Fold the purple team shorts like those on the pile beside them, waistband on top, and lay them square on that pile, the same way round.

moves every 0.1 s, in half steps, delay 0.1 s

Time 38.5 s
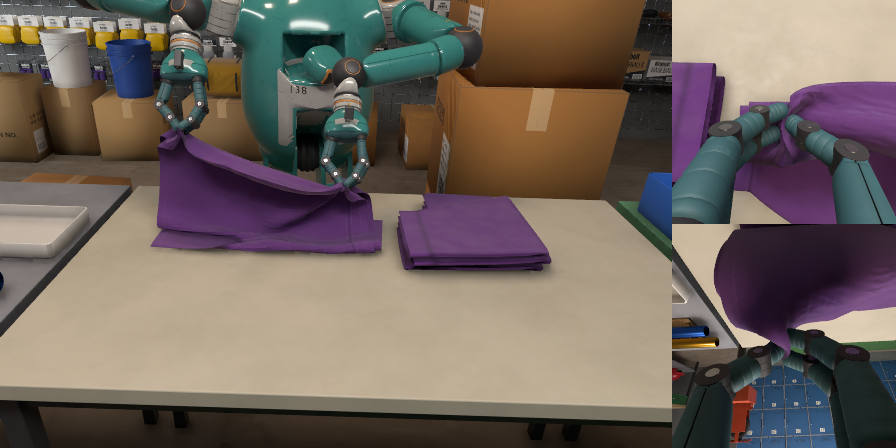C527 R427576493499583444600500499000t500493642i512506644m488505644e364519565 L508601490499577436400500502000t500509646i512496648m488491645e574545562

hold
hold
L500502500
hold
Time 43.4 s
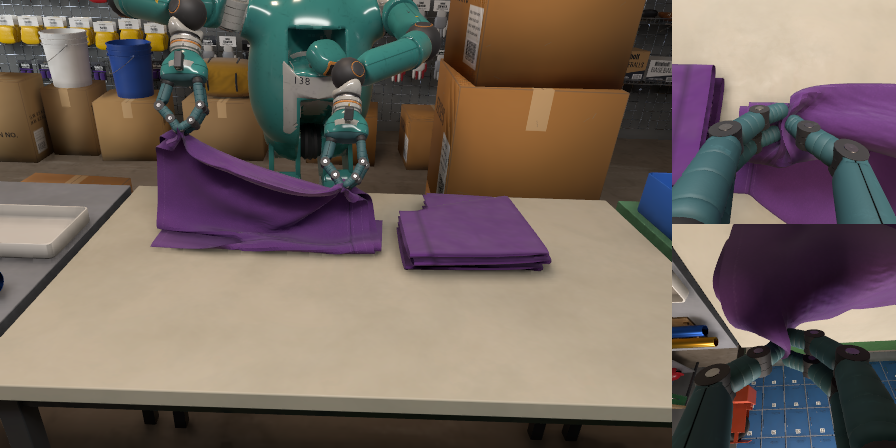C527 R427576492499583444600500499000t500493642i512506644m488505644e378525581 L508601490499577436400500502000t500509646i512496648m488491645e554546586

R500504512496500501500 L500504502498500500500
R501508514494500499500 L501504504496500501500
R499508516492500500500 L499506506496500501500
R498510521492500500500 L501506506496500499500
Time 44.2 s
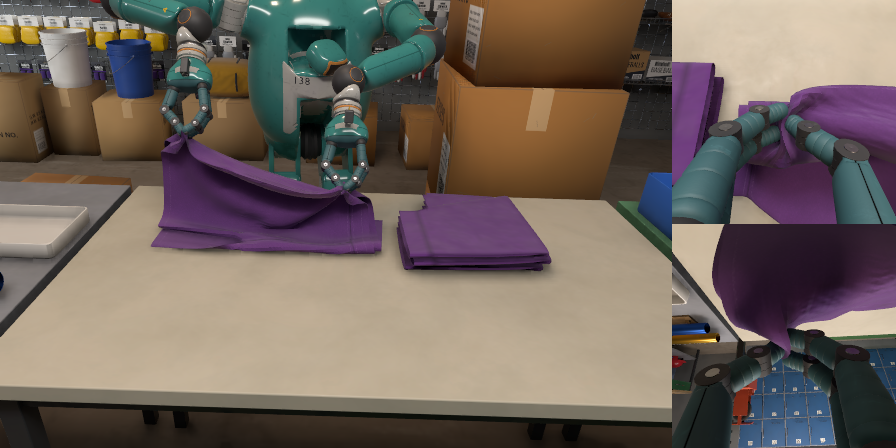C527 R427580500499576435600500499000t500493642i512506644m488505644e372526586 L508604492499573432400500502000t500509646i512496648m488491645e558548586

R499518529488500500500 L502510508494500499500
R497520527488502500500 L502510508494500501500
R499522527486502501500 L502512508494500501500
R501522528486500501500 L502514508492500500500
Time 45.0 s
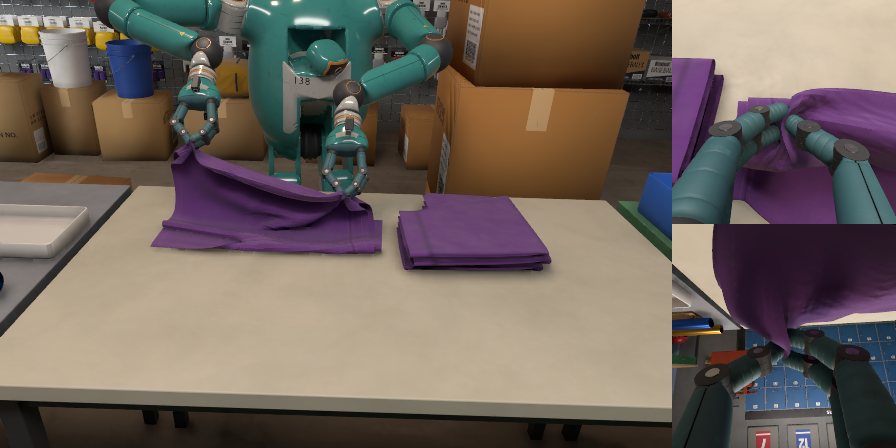C527 R427589511499561421600500498000t500493642i512506644m488505644e365532592 L508609495499565424400500502000t500509646i512496648m488491645e563553589

R499528527486500501500 L502512508492500502500
R501528526486500501500 L502514508494500501500
R501528524486500501500 L502514508494500499500
R500530522488500500500e498524502 L502512508494500499500
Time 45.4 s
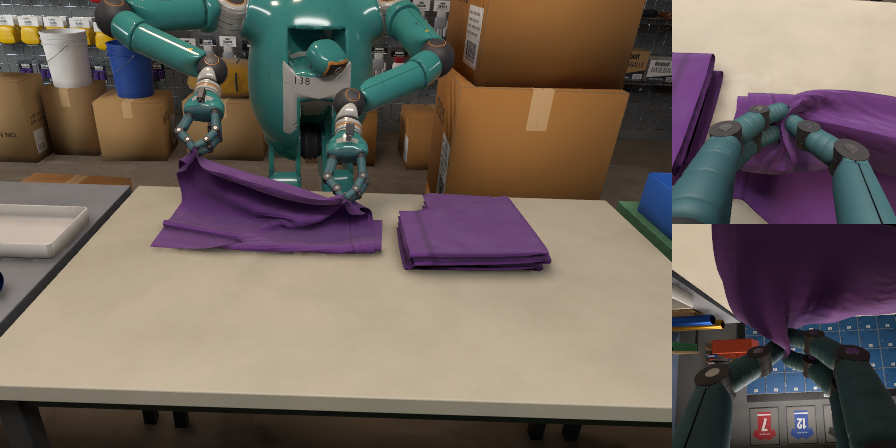C527 R427595517498552414600500498000t500493642i512506644m488505644e363538594 L509612497498562421400500502000t500509646i512496648m488491645e565556590

R500530522488500500500 L502514508494500501500
R500528520488500500500 L502514508494500501500
R500530520488500500500 L502512508494498499500
R500530520490500500500 L502512508496498499500
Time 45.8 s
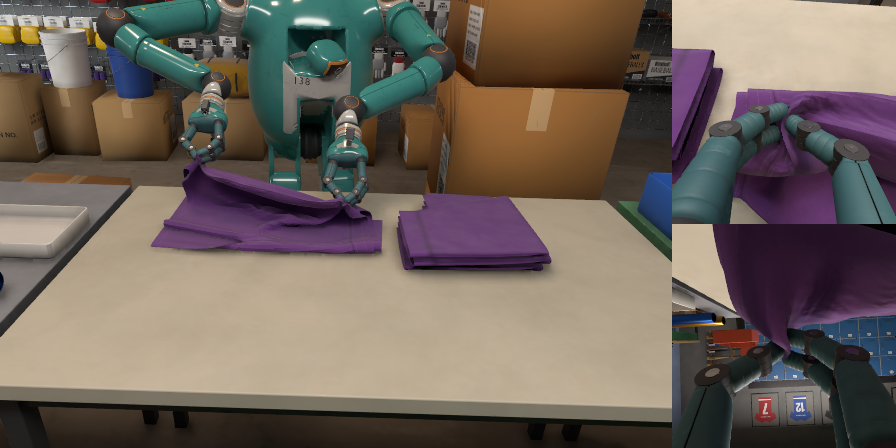C527 R427601521499543410600500499000t500493642i512506644m488505644e363544595 L509615499498558419400500502000t500509646i512496648m488491645e566560591

R499528516490500500500 L499512506496500501500
R501526514490500500500 L499510506496500501500e499486496
R498524513490502500500 L501512506496500501500e495464487
R498522513492500500500 L501508504496500499500t500482491i500517492m500508497e491458485
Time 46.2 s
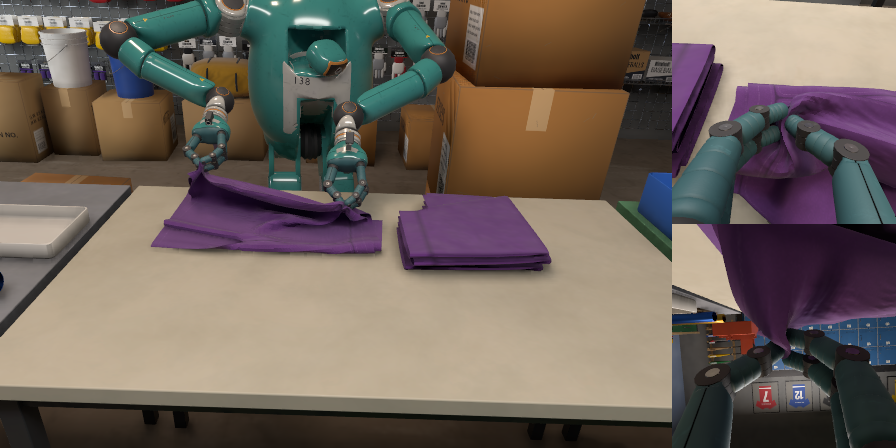C527 R427607525499536407600500498000t500493642i512506644m488505644e363551596 L509617500499555417400500501000t500509646i512496648m488491645e567560592

R500522512494500501500 L501510506t500484492i500516492m500506497e487462486
R500516508494500501500 L501506504498500500500e486462489
R499514506496500501500 L502506502498500500500e486470491
L502504502e491484494
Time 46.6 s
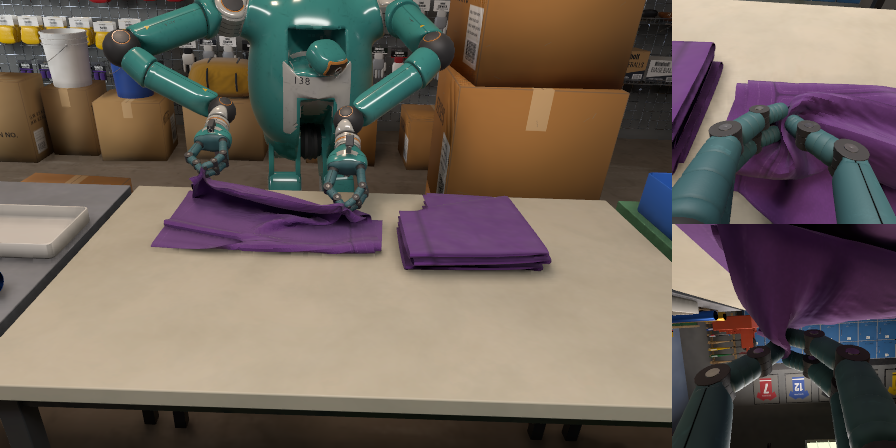C527 R427611527499532405600500499000t500493642i512506644m488505644e364556596 L509619501499553415400500502000t500509646i512496648m488491645e564552589

R500502502
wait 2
R498500500
hold
R499494496 L502498498
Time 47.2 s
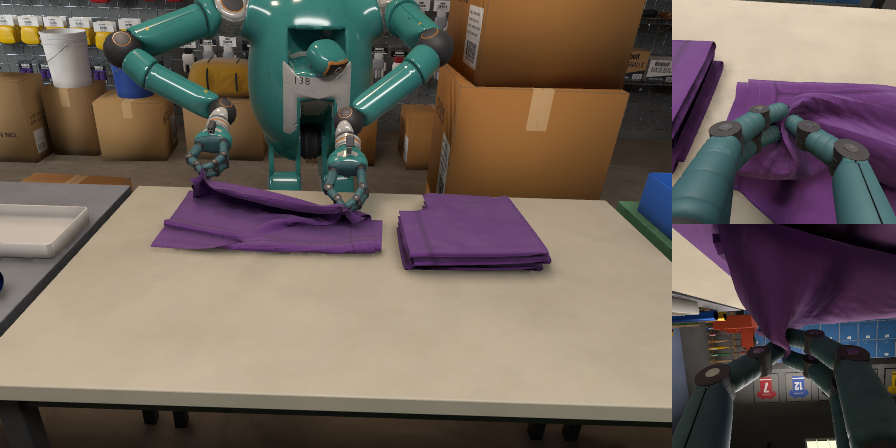C527 R427612528498531405600500498000t500493642i512506644m488505644e364557597 L509619501499553415400500502000t500509646i512496648m488491645e563550588

R500488492502500500500 L501496496
R499482486504500499500 L500492492
R499480484504500499500 L498492492
R501476484506500501500 L498492492
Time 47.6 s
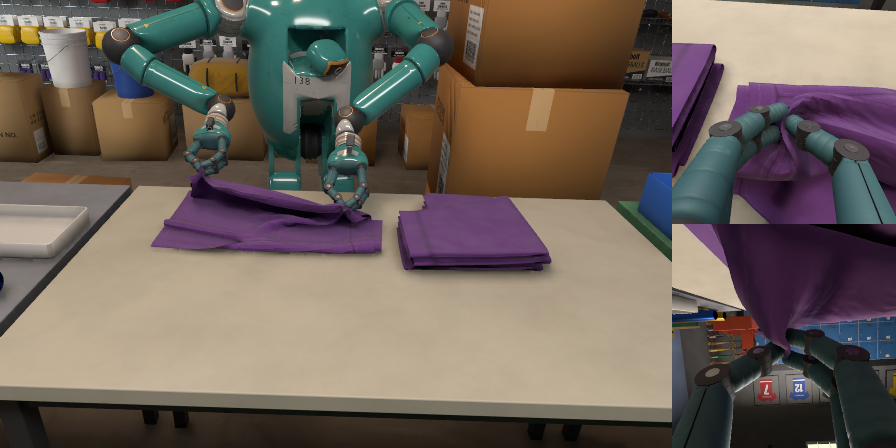C527 R427609525498533406600500498000t500493642i512506644m488505644e364555596 L509618500499553415400500502000t500509646i512496648m488491645e563549588

R500474482508500500500 L500490492502500500500
R502472477506500501500 L500488490
R501470475506500501500 L500488490
R499468474508500500500 L500490490
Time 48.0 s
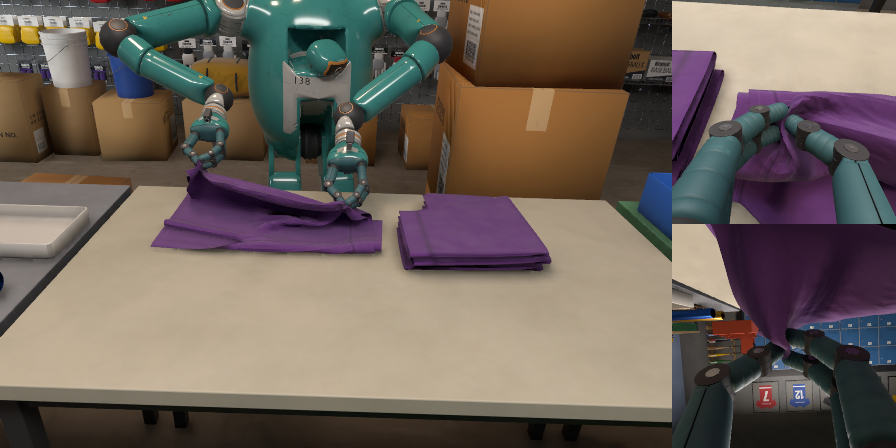C527 R427603521498538407600500498000t500493642i512506644m488505644e364550595 L509616498499554416400500502000t500509646i512496648m488491645e562547587

R501468473510500498500e502462491 L500486488502500502500
R501468473508500498500 L500486488
R501466471508500500500 L500486488502500500500
R498466470508500500500 L500488488
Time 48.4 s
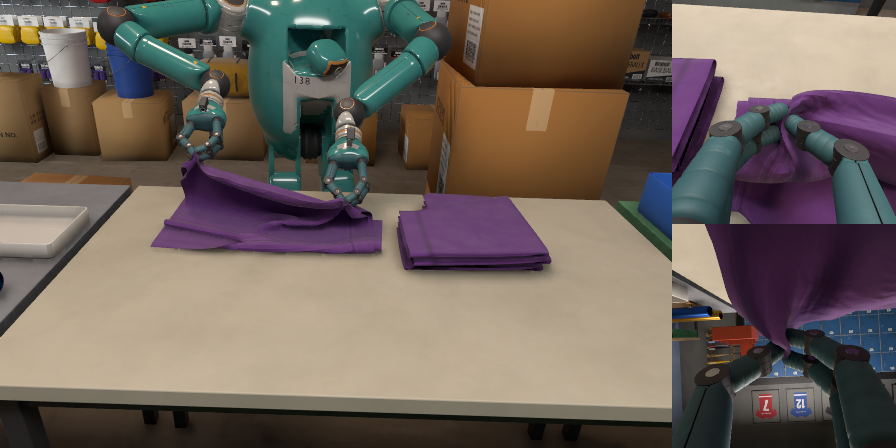C527 R427596515498544410600500498000t500493642i512506644m488505644e364543593 L509613496498555416400500502000t500509646i512496648m488491645e561545587

R498466470508500500500 L500486488
R500468469508500500500 L500488490502500500500
R501468471508500500500 L500488490
R501470471508500500500 L500486488
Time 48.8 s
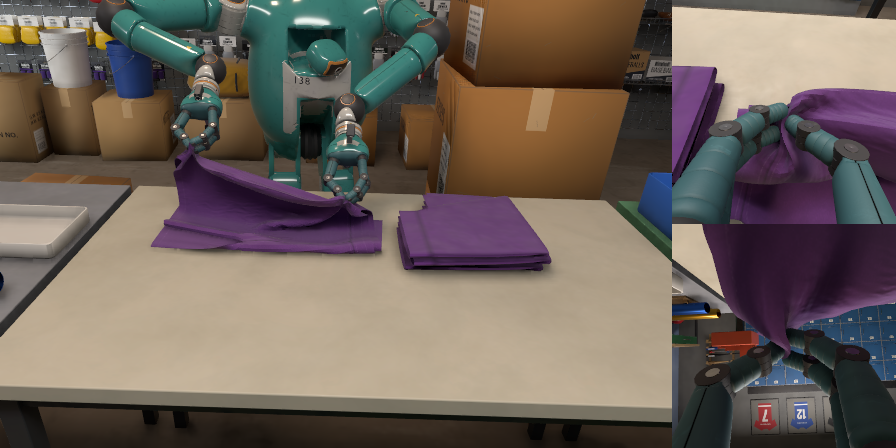C527 R427589508498549413600500498000t500493642i512506644m488505644e365537592 L509610493499556417400500502000t500509646i512496648m488491645e560544586

R499472472506500499500 L498488490
R501474473506498499500 L498490490502500500500
R499476476506500501500 L500490492
R500476478506500501500 L500490492
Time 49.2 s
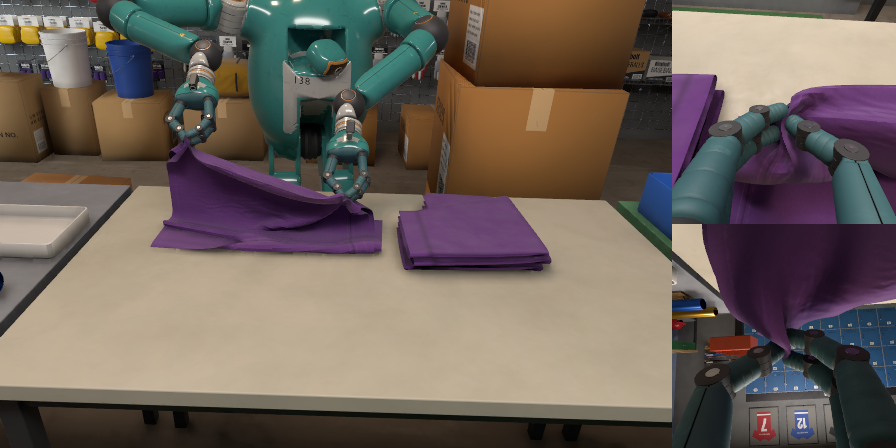C527 R427583502499554416600500498000t500493642i512506644m488505644e366533590 L509608491498557418400500502000t500509646i512496648m488491645e559542586

R500480480506500501500 L500492492
R499484484 L499494494
R500488488502500500500 L499494496
R501492494
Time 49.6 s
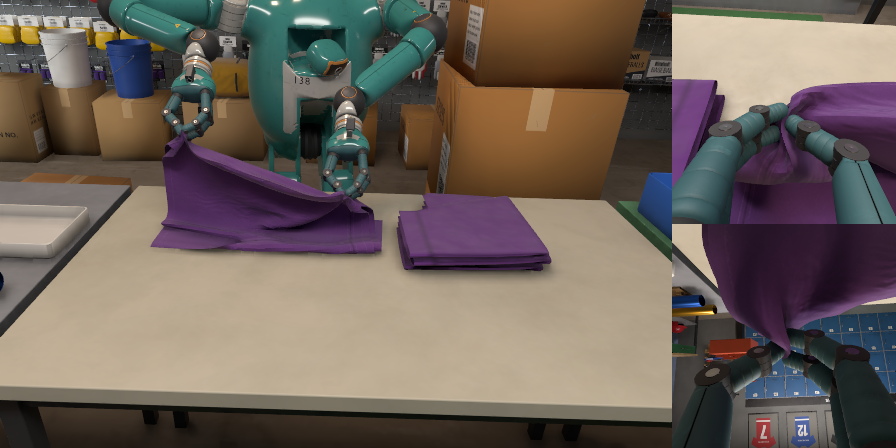C527 R427580498498557418600500498000t500493642i512506644m488505644e368531589 L509606489499557418400500502000t500509646i512496648m488491645e558541586

R500496498
hold
hold
hold
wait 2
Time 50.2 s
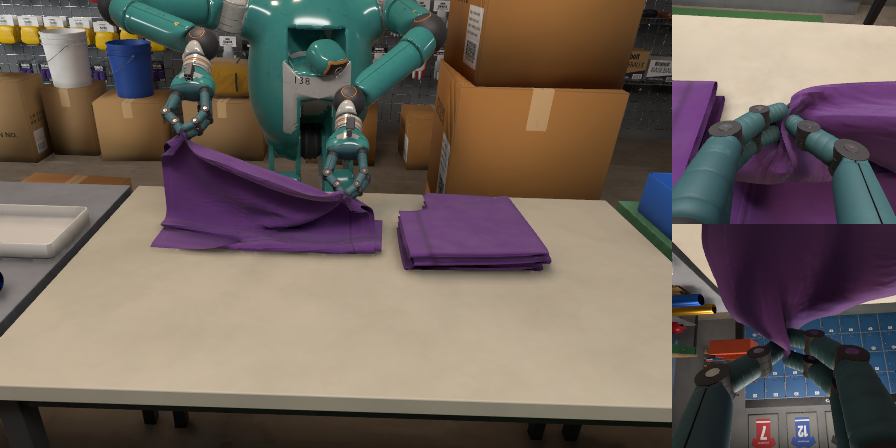C527 R427579498499557418600500498000t500493642i512506644m488505644e369530588 L509606489498557418400500502000t500509646i512496648m488491645e558541586

B507499500
B521496500
L501504494502500500500 B536494500
B544492500
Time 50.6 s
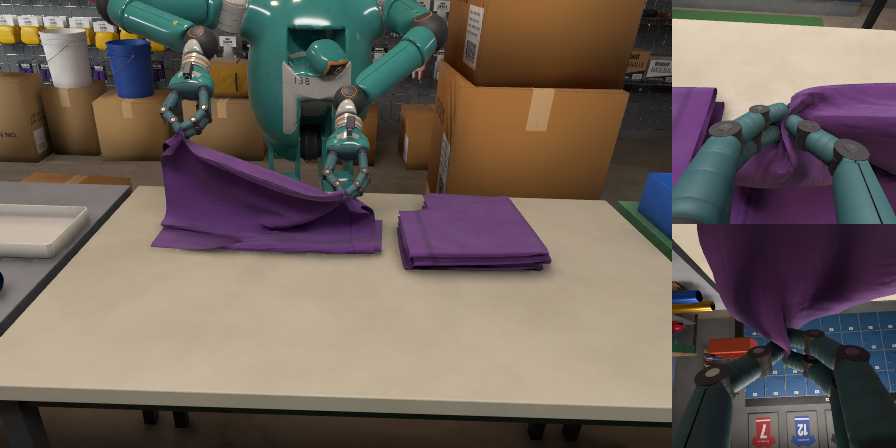C527 R427578493498556417600500498000t500493642i512506644m488505644e368530585 L509605485498556417400500502000t500509646i512496648m488491645e558541582

B543492500
B532494500
B515498500
hold
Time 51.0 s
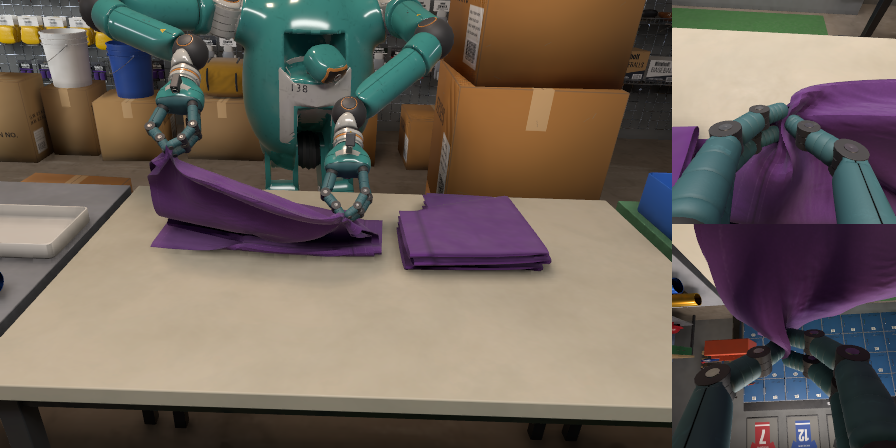C527 R426580474498557418600500498000t500493642i512506644m488505644e368530567 L508607465499558418400500502000t500509646i512496648m488491645e557541564

hold
hold
hold
hold
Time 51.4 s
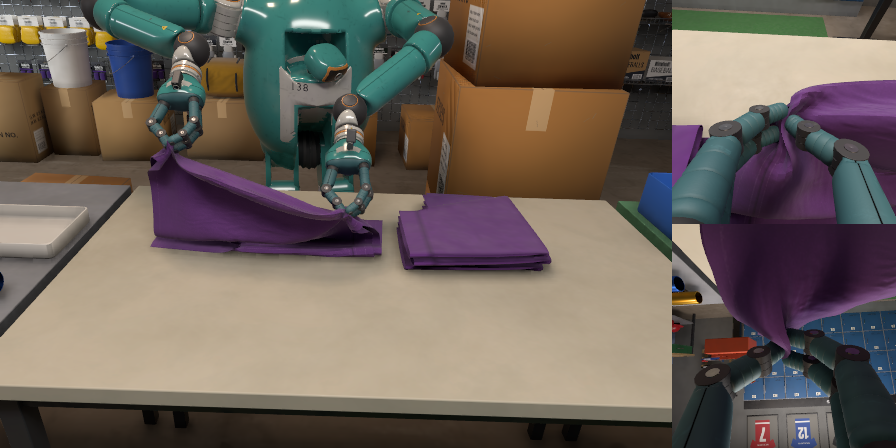C527 R427579476498557418600500498000t500493642i512506644m488505644e368530566 L509606467499557418400500502000t500509646i512496648m488491645e557541564

hold
hold
hold
hold
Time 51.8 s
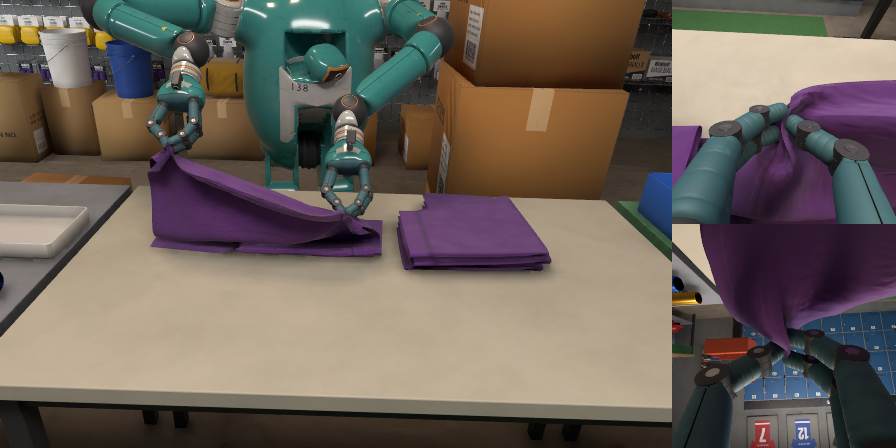C527 R427579476498557418600500498000t500493642i512506644m488505644e368530566 L509606467499557418400500502000t500509646i512496648m488491645e557541563

hold
hold
hold
R500490500 L500492500
R500482498 L500486500
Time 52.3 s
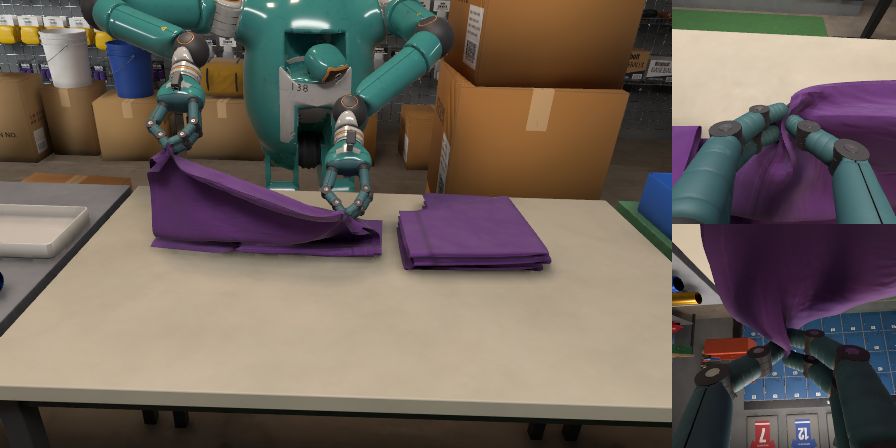C527 R427579475498557418600500498000t500493642i512506644m488505644e368530566 L509606467499557418400500502000t500509646i512496648m488491645e557541563

R499474496 L500480500
R499472494 L500480500
R499470494 L500478498
R498470492 L499476496
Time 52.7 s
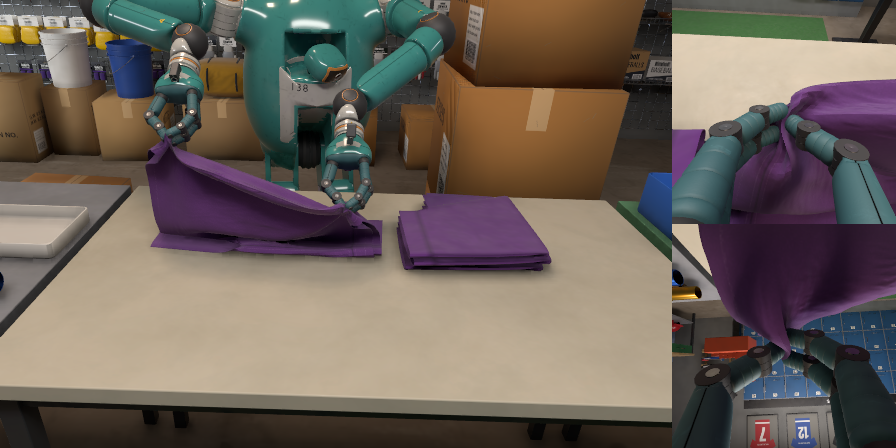C527 R427574474499557418600500498000t500493642i512506644m488505644e368528566 L509602467499557418400500502000t500509646i512496648m488491645e558538563

R500470488 L501478494
R499474486 L501480494
R499480486 L500484492
R499482484 L500486492
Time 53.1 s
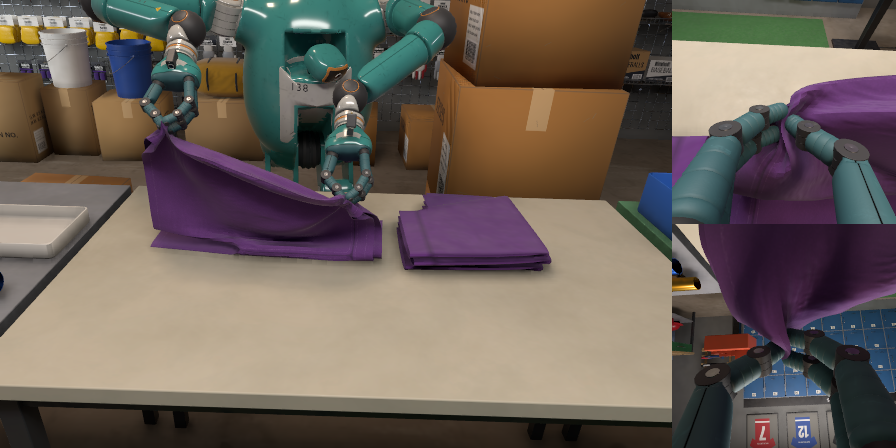C527 R426568472498557418600500498000t500493642i512506644m488505644e369526566 L508597466498557418400500502000t500509646i512496648m488491645e558535563

R498490482 L500492492
R498496482 L500496490
R498502480 L500500488
R500504478 L499502486
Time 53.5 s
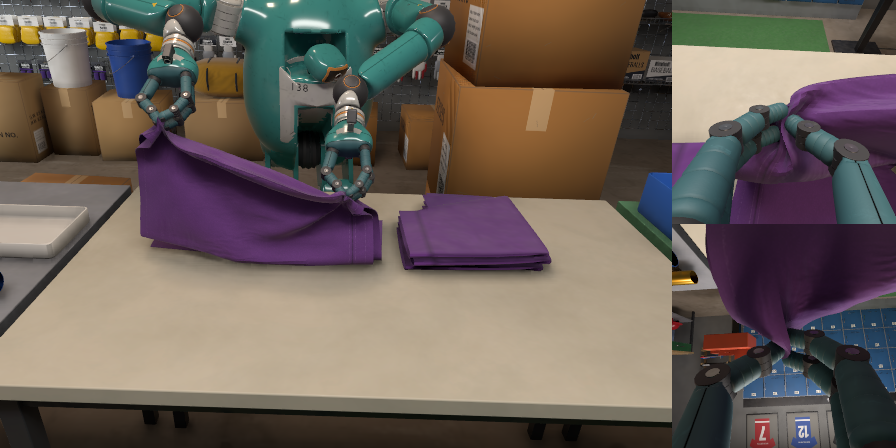C527 R426566468499557418600500498000t500493642i512506644m488505644e371526565 L508595464499557418400500502000t500509646i512496648m488491645e557535563

R500508478 L499506486
R500510478 L499510486
R500512478 L501510485
R500514480 L499510486
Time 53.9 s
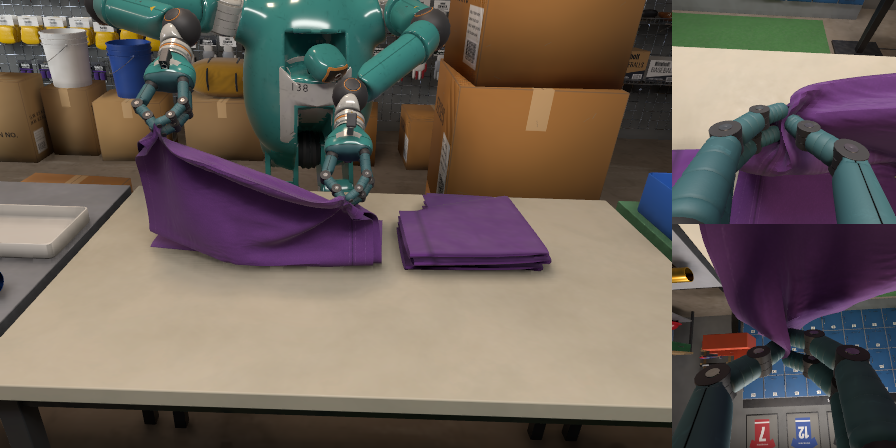C527 R426567463498557418600500498000t500493642i512506644m488505644e373527562 L508597461499557418400500502000t500509646i512496648m488491645e554536563

R498514482 L499510486
R499512486 L500510490
hold
R500502498
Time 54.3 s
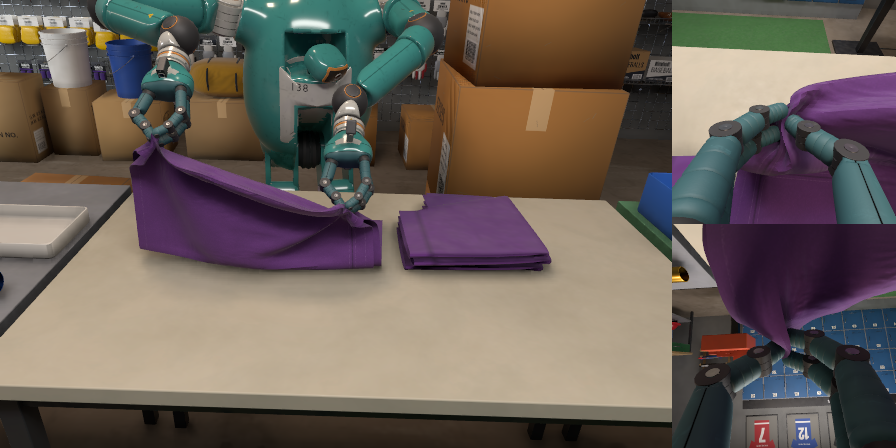C527 R426570459499557418600500498000t500493642i512506644m488505644e375529560 L508599458499557418400500502000t500509646i512496648m488491645e551539562

hold
hold
hold
hold
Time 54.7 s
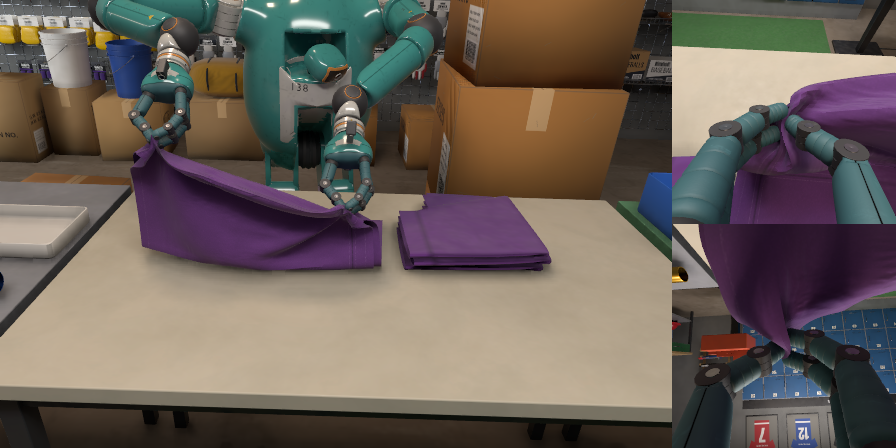C527 R426570459498557418600500498000t500493642i512506644m488505644e375529560 L508599458499557418400500502000t500509646i512496648m488491645e551539562

hold
hold
hold
hold
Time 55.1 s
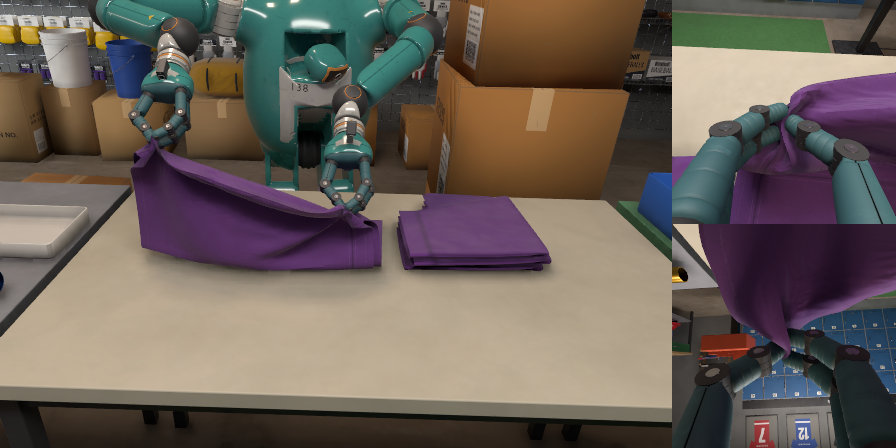C527 R426570459498557418600500498000t500493642i512506644m488505644e375529560 L508599458499557418400500502000t500509646i512496648m488491645e551539562

hold
R500500508 L500500502
R499502515 L499502506
R498504521 L500502512
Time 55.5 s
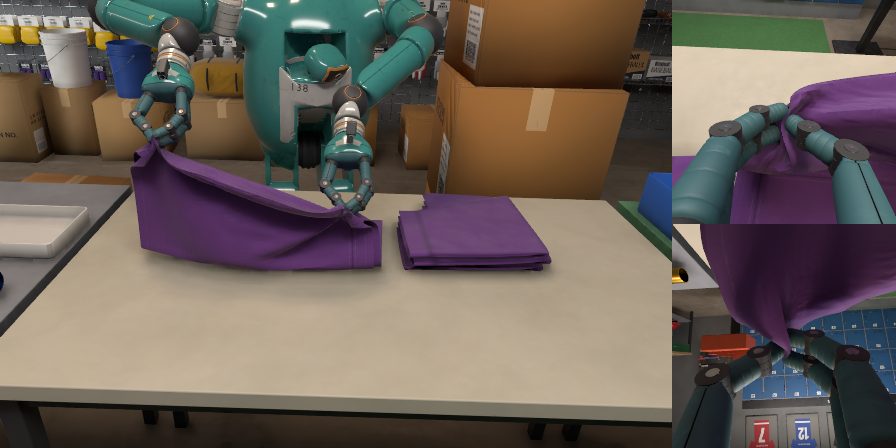C527 R426571460499557418600500498000t500493642i512506644m488505644e375529560 L508599458499557418400500502000t500509646i512496648m488491645e551539562

R501506524 L501502514
R499508527 L501502514
R499512529 L501506516
R500514531502500500500e488494513 L502506518
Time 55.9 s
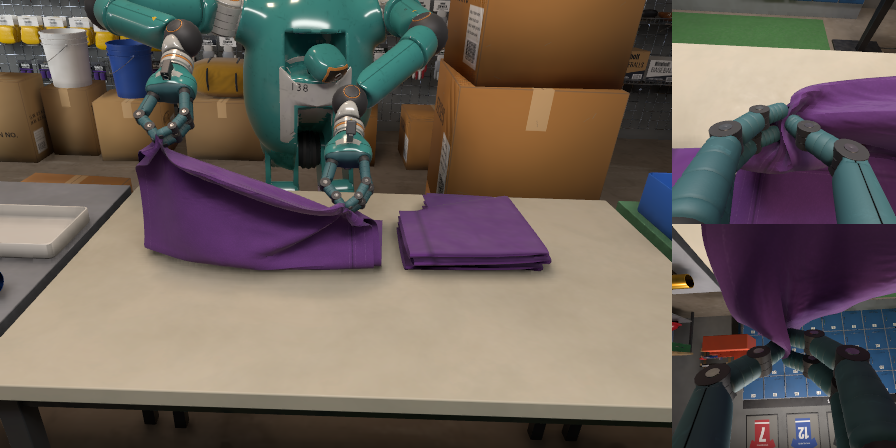C527 R426572465498557418600500498000t500493642i512506644m488505644e372529563 L508600461499557418400500502000t500509646i512496648m488491645e554539563

R500514533 L502506518
R500514533 L500506518
R500522533 L500510520
R498520533502500500500 L500508518
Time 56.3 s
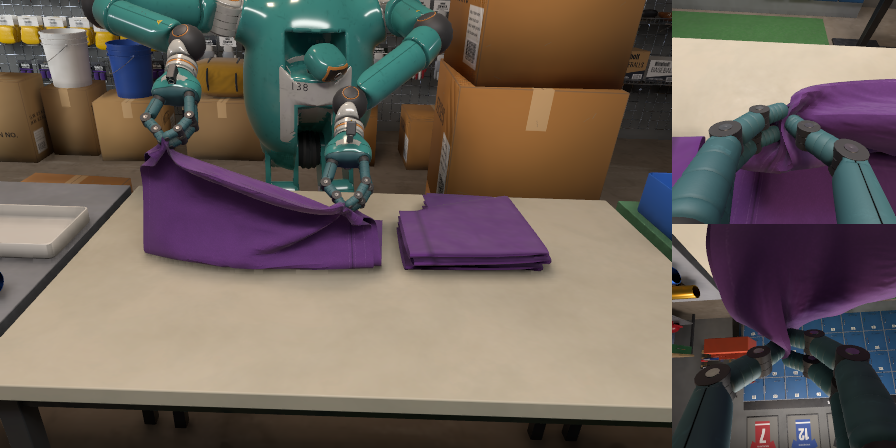C527 R426576473499558418600500498000t500493642i512506644m488505644e369529565 L508602465498557418400500502000t500509646i512496648m488491645e556538563

R498520533 L502510518
R500524533502500502500 L500512518
R500526531 L502512518
R499526529502500500500 L501512516
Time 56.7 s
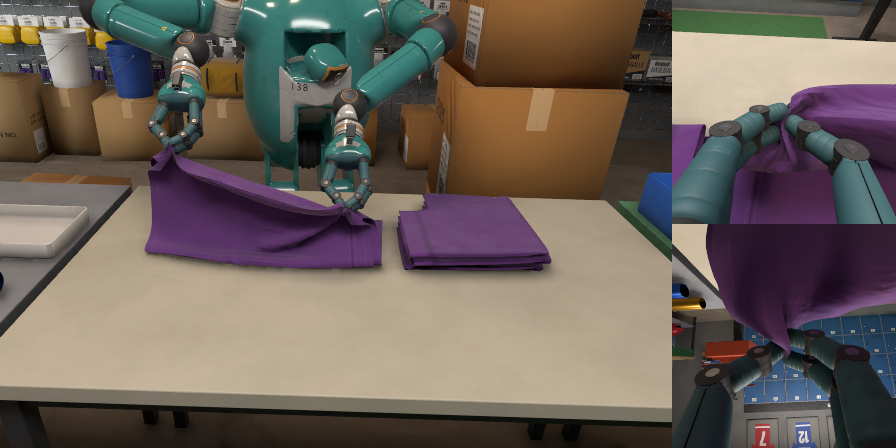C527 R426581480498559419600500498000t500493642i512506644m488505644e367530568 L508604469499557418400500502000t500509646i512496648m488491645e559539564

R499528529 L501514516e506500499
R501528526 L499514516
R501528524 L501514514
R500524522502500500500 L500512512
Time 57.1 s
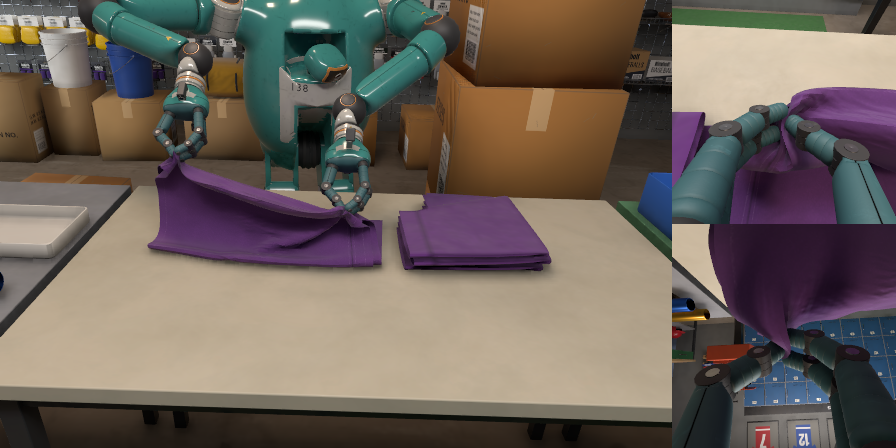C527 R426587486499559419600500498000t500493642i512506644m488505644e365533569 L508607473499557418400500502000t500509646i512496648m488491645e561540564

R502526520 L500514512
R501524516 L500512512
R501522514 L502512508
R500518512 L501510506
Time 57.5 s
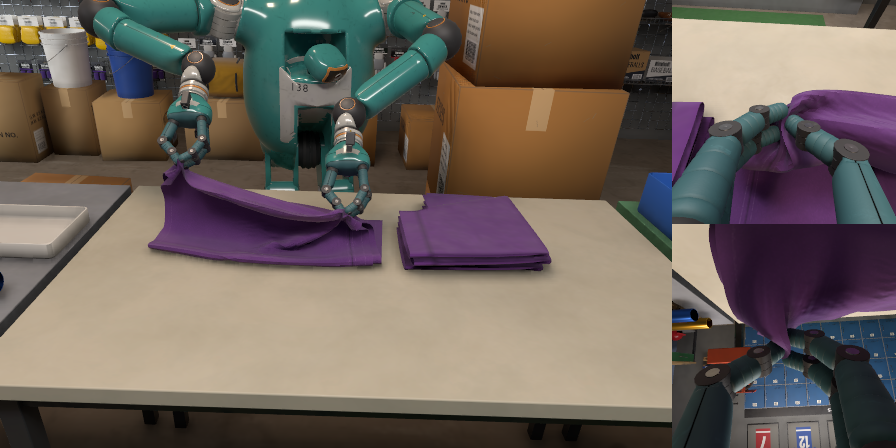C527 R426592490499560420600500498000t500493642i512506644m488505644e364535570 L509609475499557418400500502000t500509646i512496648m488491645e562541564

R502514508 L499508506
R501508504
hold
L500500500
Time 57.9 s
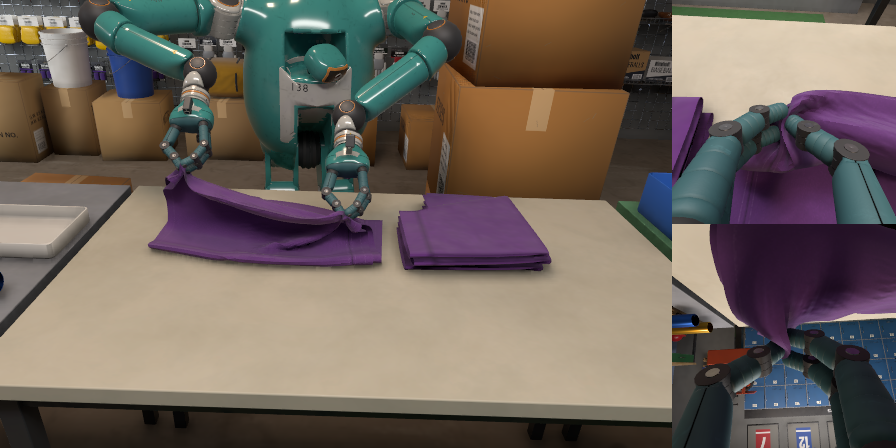C527 R426595491499560420600500498000t500493642i512506644m488505644e364537571 L509611476499557418400500502000t500509646i512496648m488491645e562543565

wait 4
R499504506 L500502502
R500508510502500500500 L501504504
R499512515e500496500 L501506506
R499514516502500502500 L501506506
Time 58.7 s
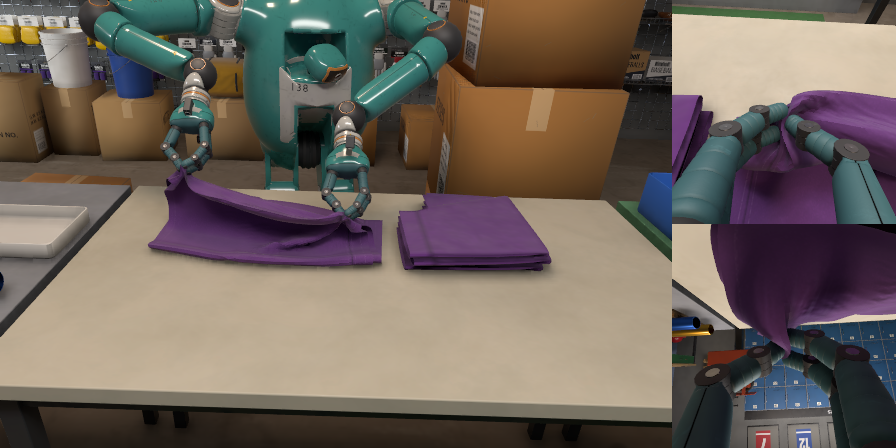C527 R426596493499561420600500498000t500493642i512506644m488505644e364537571 L509612477499557418400500502000t500509646i512496648m488491645e563543565

R500516520 L502506508
R500518522502500500500 L502506510
R501522524502500500500 L500508510
R501522524502500500500 L500510510
